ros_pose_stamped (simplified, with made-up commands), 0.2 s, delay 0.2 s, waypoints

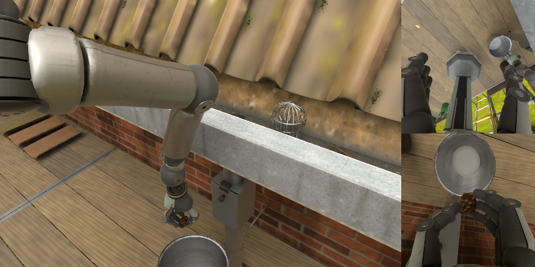R 417 -422 518, 10 -5 -99, 44 90 0, 24, tips 0 -21 145, 23 17 146, 0 21 147, -23 15 145. L 559 -27 1086, 0 0 -100, 0 -100 0, 126, tips 0 76 145, 23 -74 147, 0 -74 147, -23 -74 147. Camera -295 -461 1352, 82 -4 -57, -9 -99 -6
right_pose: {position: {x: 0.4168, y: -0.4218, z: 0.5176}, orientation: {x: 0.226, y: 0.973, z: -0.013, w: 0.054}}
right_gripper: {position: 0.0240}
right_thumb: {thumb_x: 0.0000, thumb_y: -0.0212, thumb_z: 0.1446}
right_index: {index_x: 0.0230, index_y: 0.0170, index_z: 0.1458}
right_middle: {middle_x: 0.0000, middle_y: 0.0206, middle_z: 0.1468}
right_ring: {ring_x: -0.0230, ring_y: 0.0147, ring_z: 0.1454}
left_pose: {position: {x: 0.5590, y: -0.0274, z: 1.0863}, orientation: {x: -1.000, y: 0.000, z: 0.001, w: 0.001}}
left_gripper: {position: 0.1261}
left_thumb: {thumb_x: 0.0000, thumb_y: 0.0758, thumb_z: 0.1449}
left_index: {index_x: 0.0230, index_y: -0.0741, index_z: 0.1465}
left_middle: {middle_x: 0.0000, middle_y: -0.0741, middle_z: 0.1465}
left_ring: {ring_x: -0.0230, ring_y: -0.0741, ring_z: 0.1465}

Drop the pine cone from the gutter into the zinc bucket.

right_pose: {position: {x: 0.4107, y: -0.4344, z: 0.4469}, orientation: {x: 0.228, y: 0.973, z: -0.009, w: 0.043}}
right_gripper: {position: 0.0093}
right_thumb: {thumb_x: 0.0000, thumb_y: -0.0120, thumb_z: 0.1415}
right_index: {index_x: 0.0230, index_y: 0.0125, index_z: 0.1442}
right_middle: {middle_x: 0.0000, middle_y: 0.0100, middle_z: 0.1437}
right_ring: {ring_x: -0.0230, ring_y: 0.0135, ring_z: 0.1450}
left_pose: {position: {x: 0.5591, y: -0.0271, z: 1.0859}, orientation: {x: -1.000, y: 0.000, z: 0.001, w: 0.001}}
